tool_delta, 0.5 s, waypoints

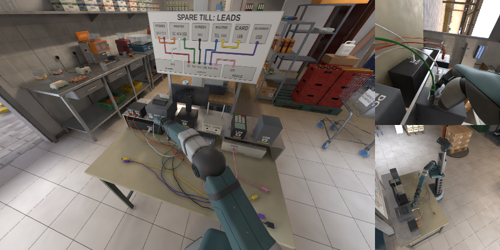R -172 573 687, 16 56 82, -95 -14 28, 0, tips 15 33 123, 18 62 126, 6 35 76. Base. Head 32 42. Camera 766, 0 67 74, 100 0 0

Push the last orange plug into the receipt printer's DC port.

R500501499500500500516t500490500i497507499m500508499 B500500500
